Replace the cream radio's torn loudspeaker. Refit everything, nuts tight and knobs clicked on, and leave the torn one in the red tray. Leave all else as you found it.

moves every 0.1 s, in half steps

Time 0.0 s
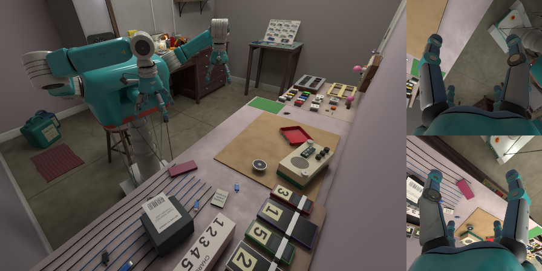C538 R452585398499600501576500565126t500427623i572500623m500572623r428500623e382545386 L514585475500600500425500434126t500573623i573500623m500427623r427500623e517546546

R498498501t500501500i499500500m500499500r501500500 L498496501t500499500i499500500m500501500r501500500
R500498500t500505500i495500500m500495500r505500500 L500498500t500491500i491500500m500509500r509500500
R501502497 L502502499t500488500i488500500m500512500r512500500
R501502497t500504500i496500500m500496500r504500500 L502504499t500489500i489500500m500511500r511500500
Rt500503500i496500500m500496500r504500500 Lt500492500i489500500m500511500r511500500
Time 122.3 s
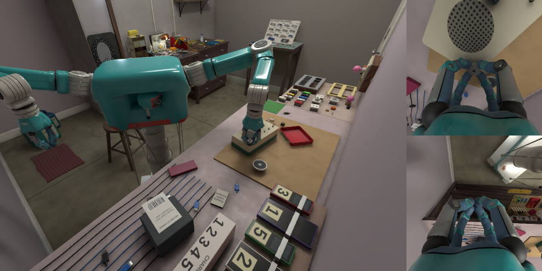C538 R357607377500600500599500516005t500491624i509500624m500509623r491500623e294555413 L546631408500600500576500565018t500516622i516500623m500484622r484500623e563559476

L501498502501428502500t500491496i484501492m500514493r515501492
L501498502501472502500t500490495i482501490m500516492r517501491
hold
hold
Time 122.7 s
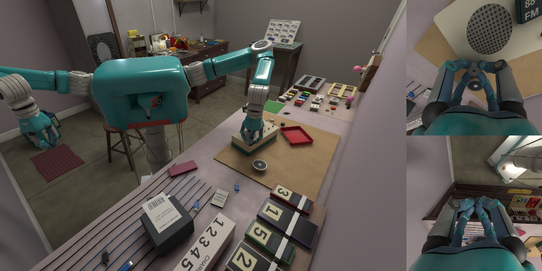C538 R357607377500600500599500516005t500491624i509500624m500509623r491500623e294555413 L546631408500600500552500586018t500516622i516500623m500484622r485500623e563559476

L499498503499506498500t500492496i486500493m500512494r513500493
L499498503499520498500t500497499i495500498m500504498r505500498
L501496502500558500500t500501500i501500500m500499500r499500500
L501496502500598500500t500502500i502500500m500498500r498500500
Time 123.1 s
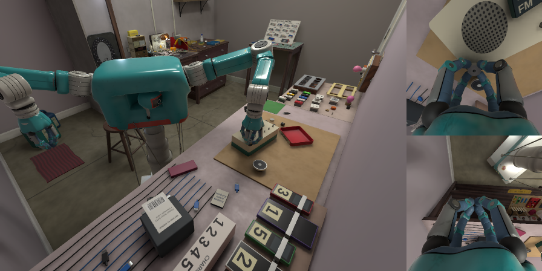C538 R357607377500600500599500516005t500491624i509500624m500509623r491500623e294555413 L546630408500600500568500573020t500516623i517500623m500483623r483500623e563559476

L500494500500616500500t500503500i503500500m500497500r497500500
L498492501500620500500t500503500i503500500r497500500
L498494501500622500500m500498500e499494503
L499496503499622498500i502500500r498500500
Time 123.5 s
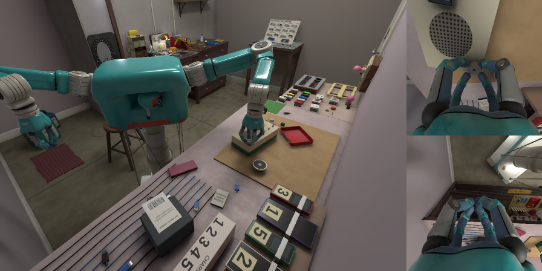C538 R357607377500600500599500516005t500491624i509500624m500509623r491500623e294555413 L546630408500600500600500494026t500520623i520500623m500480623r480500623e563560476

L500496500499622498500t500501500i502500500r498500500
L501498502500622500500t500502500m500499500
L500498500500622500500
L498498501500620500500m500499500
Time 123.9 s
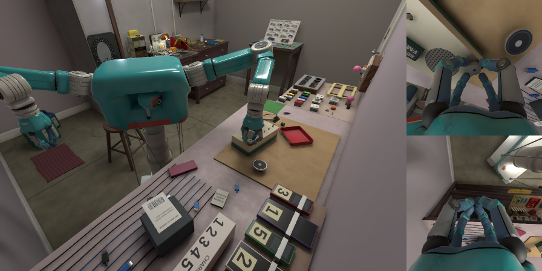C538 R357607377500600500599500516005t500491624i509500624m500509623r491500623e294555413 L546630408500600500557500418029t500521623i522500623m500479623r479500623e563560476

L498496501499620498500e499498498
L501496502497622499500
L501496502500622500500t500500501
L499498503500620500500
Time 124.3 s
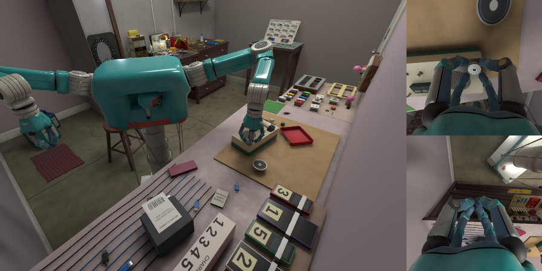C538 R357607377500600500599500516005t500491624i509500624m500509623r491500623e294555413 L546629408500600500472500404030t500522623i522500623m500478623r478500623e563560476

L498498501500622500500
L500498500500622500500e499496498
L500498500500620500500
L500496500499622498500
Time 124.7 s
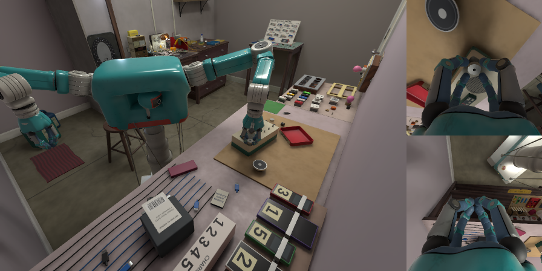C538 R357607377500600500599500516005t500491624i509500624m500509623r491500623e294555413 L546629408500600500407500462030t500522624i522500623m500478623r478500623e563560476

L501498502499622498500
L501498502500622500500
L499498503500620500500
L498498501500620500500
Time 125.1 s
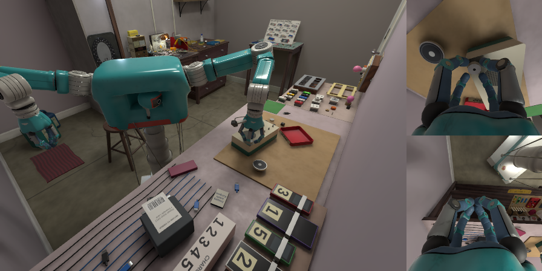C538 R357607377500600500599500516005t500491624i509500624m500509623r491500623e294555413 L546630408500600500413500549030t500522624i522500623m500478623r478500623e563561476

L498498501500622500500e498496496
L500496500500622500500
L500496500499622498500
L501500502499612498500
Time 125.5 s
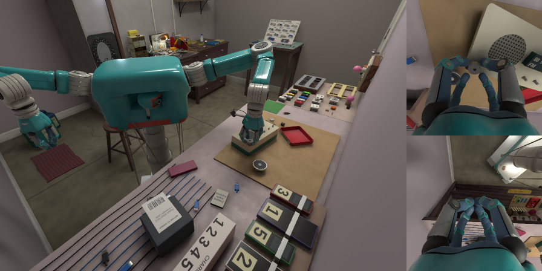C538 R357607377500600500599500516005t500491624i509500624m500509623r491500623e294555413 L546630408500600500485500599030t500522624i522500623m500478623r478500623e563561476

L499500503500570500500
L499498503500526500500
hold
hold
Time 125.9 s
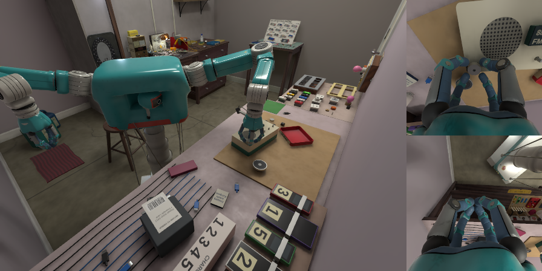C538 R357607377500600500599500516005t500491624i509500624m500509623r491500623e294555413 L546630408500600500516500599030t500522624i522500623m500478623r478500623e563561477

L500500500500496500500t500495500i496500500m500503501r504500500
L500502500500494500500t500494500i495500500m500504501r505500500
L501502502500494500500t500494500i495500500m500505500r505500500
L501498502500486500500t500496500i494500500m500506500r505500500
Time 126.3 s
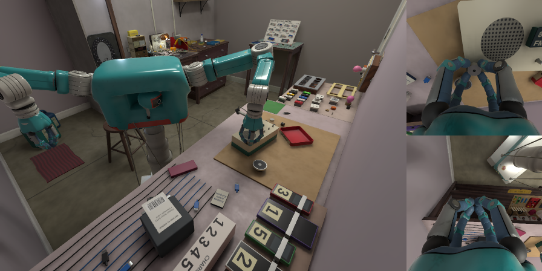C538 R357607377500600500599500516005t500491624i509500624m500509623r491500623e294555413 L546630408500600500513500599022t500517624i518500623m500482624r482500623e563561476

L500498500500446500500t500496498i495500498m500505498r504500498
L500498500501404502500t500492495i489500494m500511494r510500494
L500498500501384502500t500487493i483500490m500517490r516500491e498494501
L500496500500380500500r516500491
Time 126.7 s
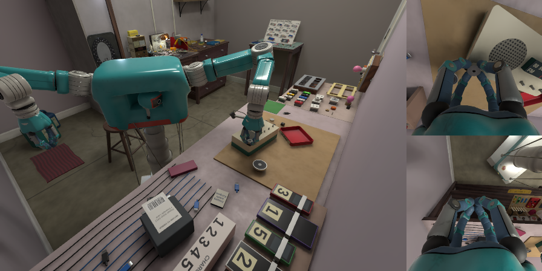C538 R357607377500600500599500516005t500491624i509500624m500509623r491500623e294555413 L546631408500600501455499589018t500516623i516500623m500484623r484500622e563561476

L498496501499380498500r515500492
L499496503500380500500
L499496503498378501500
L499496503500378500500
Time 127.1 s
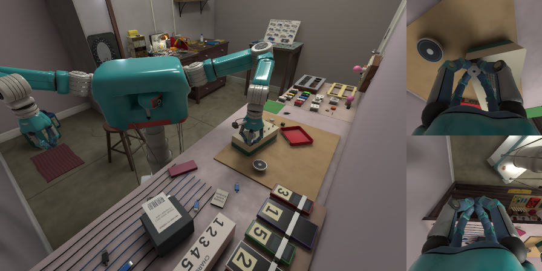C538 R357607377500600500599500516005t500491624i509500624m500509623r491500623e294555413 L546631408500600500405500532017t500515623i516500622m500484622r485500622e563561476

L501496502500380500500e499496498
L500498500501380502500
L498496501500378500500
L499498503500378500500
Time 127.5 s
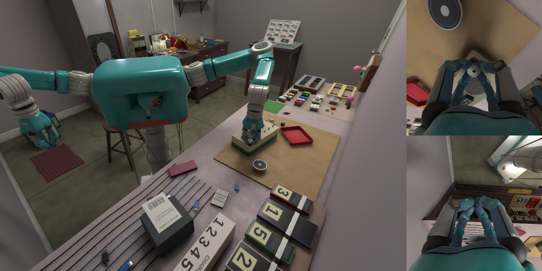C538 R357607377500600500599500516005t500491624i509500624m500509623r491500623e294555413 L546630408500600500423500437017t500515623i516500622m500484622r485500622e563561476

L501498502500380500500e498494501
L501498502500380500500
L499496503500380500500
L499496503498380501500
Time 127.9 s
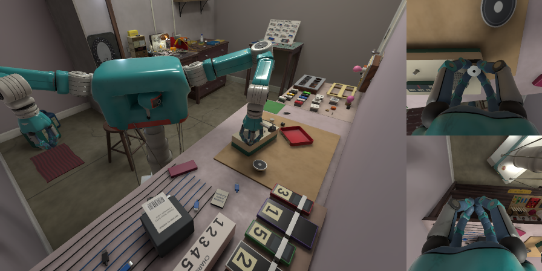C538 R357607377500600500599500516005t500491624i509500624m500509623r491500623e294555413 L546631408500600500501500400017t500515623i516500622m500484622r485500622e563560476

L499496503500380500500
L499498503501380502500
L499498503501380502500e498496496
L499498503500378500500
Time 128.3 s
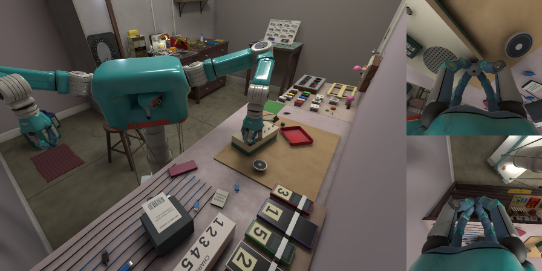C538 R357607377500600500599500516005t500491624i509500624m500509623r491500623e294555413 L546631408500600500578500438017t500515623i516500622m500484622r484500622e563560476

L498496501500378500500
L499498503500380500500
L499498503501380502500
L498496501501380502500e498492501
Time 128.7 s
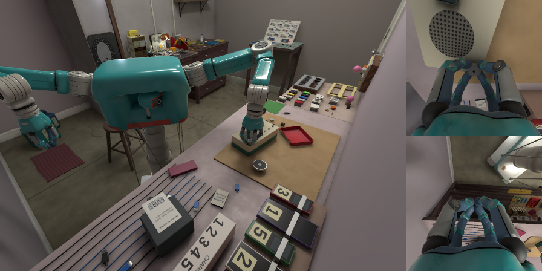C538 R357607377500600500599500516005t500491624i509500624m500509623r491500623e294555413 L546631408500600500597500522017t500515623i516500622m500484622r484500622e563560476

L500496500500380500500
L498496501500386500500
L499498503500424500500
L501498502500466500500
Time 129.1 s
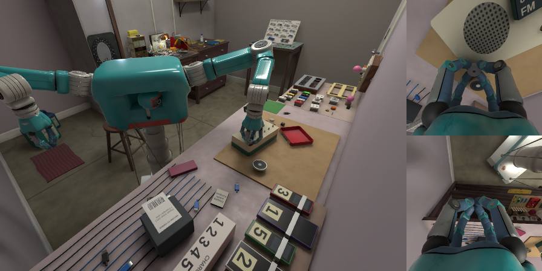C538 R357607377500600500599500516005t500491624i509500624m500509623r491500623e294555413 L546631408500600500555500583017t500515623i516500622m500484622r484500622e563559476

hold
Lt500488493i484501491r515501492
Li484501491r515501492
Li484501491r515501492
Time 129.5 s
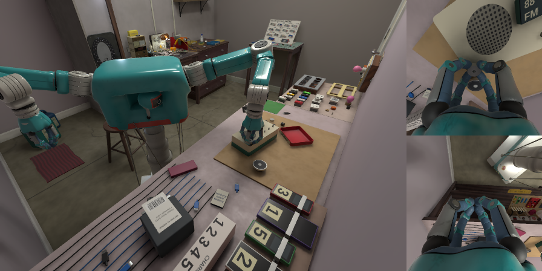C538 R357607377500600500599500516005t500491624i509500624m500509623r491500623e294555413 L546631408500600500552500585017t500515623i516500622m500484622r484500622e563559476

L498496501i484501492r515501493
L498490501i484501492r515501493
L500484500i484501492r515501493
L501486502i484501491r515501492
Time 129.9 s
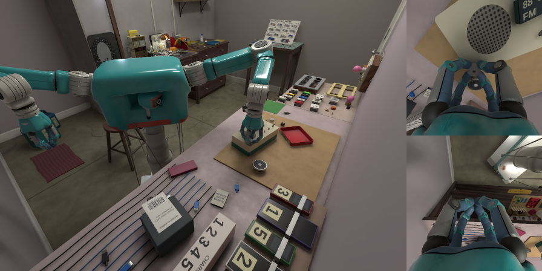C538 R357607377500600500599500516005t500491624i509500624m500509623r491500623e294555413 L546629408500600500552500585017t500515623i516500622m500484622r484500622e563559476

Li484501491r515501492
Li484501491r515501492
L500496500i484501491r515502492
Li484502491r515502492
Li484502491r515502492
Li484502491r515502492
Li484502491r515502492
L499496503i484502491r515502492
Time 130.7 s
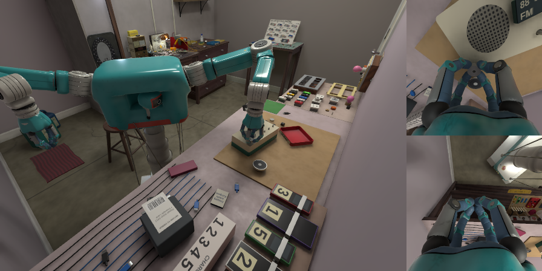C538 R357607377500600500599500516005t500491624i509500624m500509623r491500623e294555413 L546628408500600500552500585017t500515623i516500622m500484622r484500622e563559476

L498490501500502500500i484502491r515502492
L498482501500508500500i484502492r515502492
L495476496500524500500i484502492r515502492
L492478493500544500500i484502491r515502492
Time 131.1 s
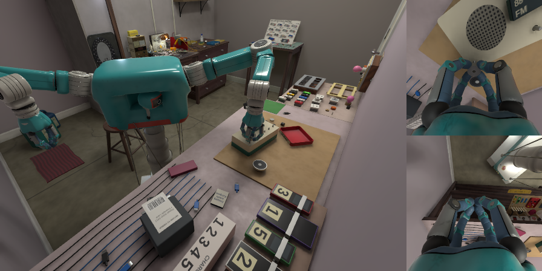C538 R357607377500600500599500516005t500491624i509500624m500509623r491500623e294555413 L546626407500600500559500581017t500515623i516500622m500484622r485500622e562558476

L487486489500568500500i484502491r515502492
L484494486500584500500i484502491r515502492
L483498484500592500500i484502491r515502492e496494479
L483498484500594500500i484502491r515502492
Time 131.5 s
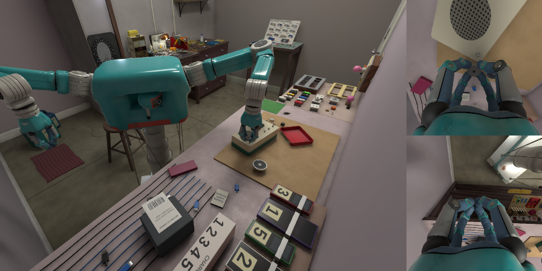C538 R357607377500600500599500516005t500491624i509500624m500509623r491500623e294555413 L542624404500600500594500535017t500515623i516500622m500484622r485500622e562558473

L485496483497594499500i484502491m500515492r515502492
L484498486499594498500i484502491r515502492
L484502486500594500500i484502491r515502492
L483504484500594500500i484502491r515502492
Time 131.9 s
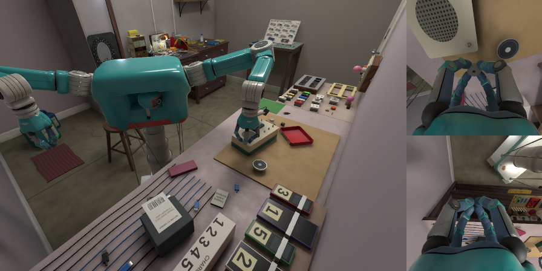C538 R357607377500600500599500516005t500491624i509500624m500509623r491500623e294555413 L539625401500600500594500466017t500515622i516500622m500484622r484500622e561558468

L483510484500594500500i484502491r515502492e494498476
L483518484500594500500i484502491r515502492
L485524483498594501500i484502491r515502492
L485530485497592499500i484502491r515502492
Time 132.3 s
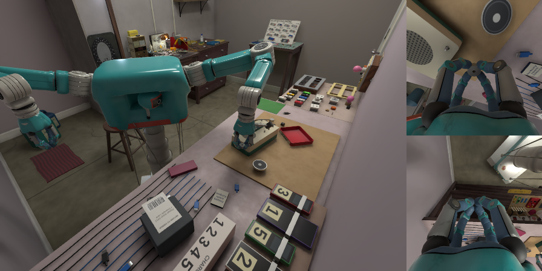C538 R357607377500600500599500516005t500491624i509500624m500509623r491500623e294555413 L535629397500600500550500414017t500515622i516500622m500484622r484500622e560559463

L484534486499588498500i484502491r515502492
L485540488500578500500i484502491r515502492
L489550492500556500500i484502491r515502492
L494556497498534501500i484502491r515502492
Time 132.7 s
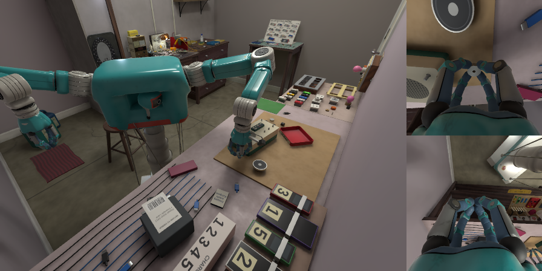C538 R357607377500600500599500516005t500491624i509500624m500509623r491500623e294555413 L533638394500600500497500400017t500515622i516500622m500484622r484500622e560563457

L497548499498516501500i484502491r515502492e498514483
L500536500i484502491r515502492
L498522501i484502491r515502492
L499512503t500489494i484502491r515502492
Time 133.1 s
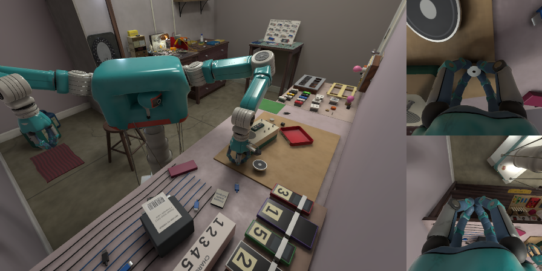C538 R357607377500600500599500516005t500491624i509500624m500509623r491500623e294554413 L532647393500600499490499401017t500515622i516500622m500484622r485500622e560566455

Li484502491r515502492
Li484502491r515502492
Li484502491r515502492
Li484502492r515502493
Lt500492496i488502494m500512495r511502495
L501504502t500497499i496501499m500504499r504501499
L501502502t500501500i501500500m500499500r499500500
L501500502t500502500i502500500m500498500r498500500
L501496502t500503500i503500500m500497500r497500500
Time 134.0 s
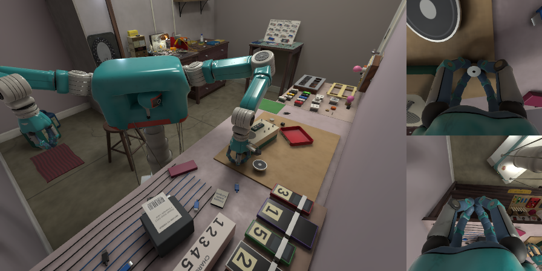C538 R357607377500600500599500516005t500491624i509500624m500509623r491500623e294554413 L532647393500600499490499401021t500517623i518500622m500482622r483500622e560566455

L501488502t500504500i504500500m500496500r496500500
L501476502t500513500i513500500m500487500r487500500
L500458504t500515501i514500501m500486501r486500501
L501442506r488500501
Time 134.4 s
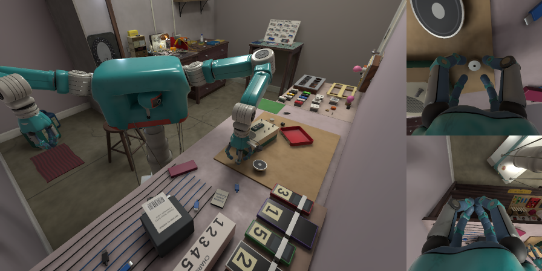C538 R357607377500600500599500516005t500491624i509500624m500509623r491500623e294554413 L532641394500600499490499400046t500530623i529500623m500471623r471500623e560564456

L510430515
L519426528502500499500t500502500i503500500m500497500
L529432548
L540444565
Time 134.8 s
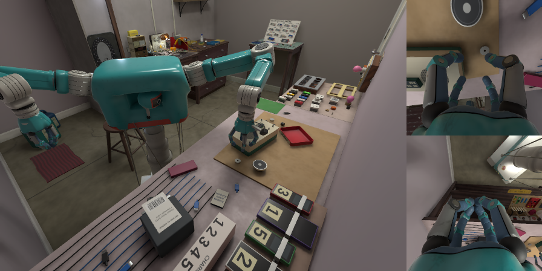C538 R357607377500600500599500516005t500491624i509500624m500509623r491500623e294554413 L537626401500600500490500400053t500534623i533500623m500467623r467500623e561560466

L551464580
L554482587
L556492590
L558492589500498500500
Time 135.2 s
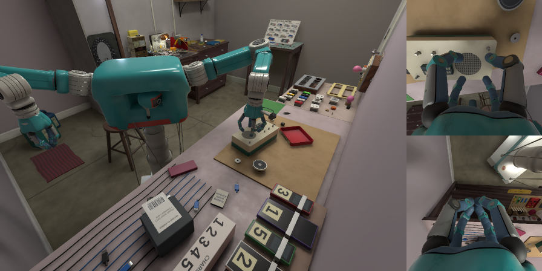C538 R357607377500600500599500516005t500491624i509500624m500509623r491500623e294554413 L549623420500600500490500400054t500534623i534500623m500466623r467500623e563560488

L555492584
L549494576e484516583
L533496555
L518498531
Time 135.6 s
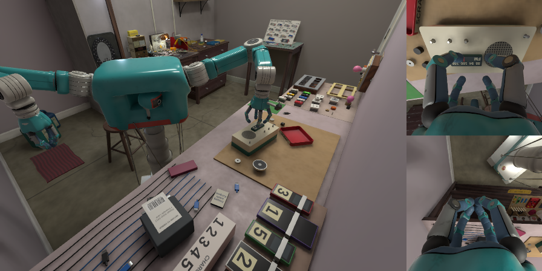C538 R357607378500600500599500516005t500491624i509500624m500509623r491500623e294555413 L557622433500600500491500400054t500534623i534500623m500466623r467500623e560562506

L509498513
hold
hold
hold
hold
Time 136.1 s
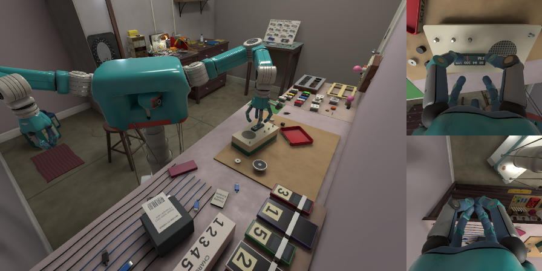C538 R357607377500600500599500516005t500491624i509500624m500509623r491500623e294555413 L559622435500600500491500400054t500534623i534500623m500466623r467500623e560562507

L503508501
L504520503
L504530503
L501536502
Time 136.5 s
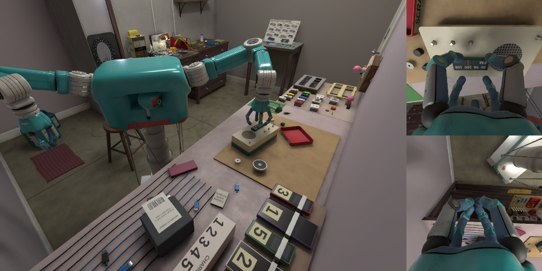C538 R357607377500600500599500516005t500491624i509500624m500509623r491500623e294555413 L559627435500600500491500400054t500534623i534500623m500466623r467500623e560562507

L501530502
L501518502499500498500
hold
hold
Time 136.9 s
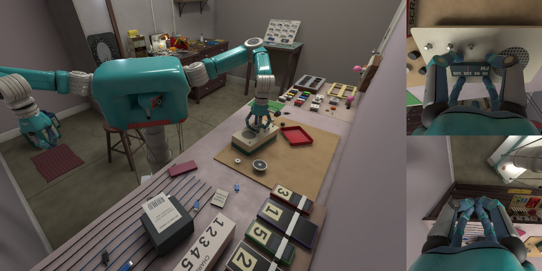C538 R357607377500600500599500516005t500491624i509500624m500509623r491500623e294555413 L559631435501600500491500400054t500534623i534500623m500466623r467500623e560562506

hold
Lt500491500i492500500m500508500r509500500
Lt500487500i488500500m500512500r512500500
Lt500488500i488500500m500512500r512500500
Lt500497499i496500499m500504499r505500499
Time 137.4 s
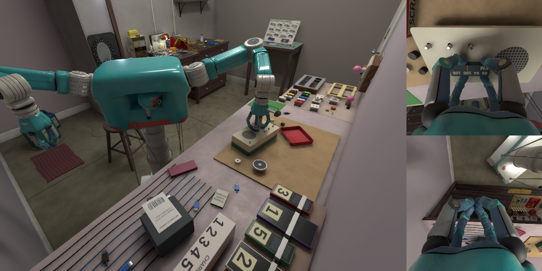C538 R357607377500600500599500516005t500491624i509500624m500509623r491500623e294555413 L559631435501600500491500400037t500525624i525500624m500474624r474500624e560562506

Lt500492496i489500495m500512495r513500494
Lt500485492i480500489m500521489r523500488
Lt500483491i477500488m500524488r525500486
Lm500522489r524500487
L498494501
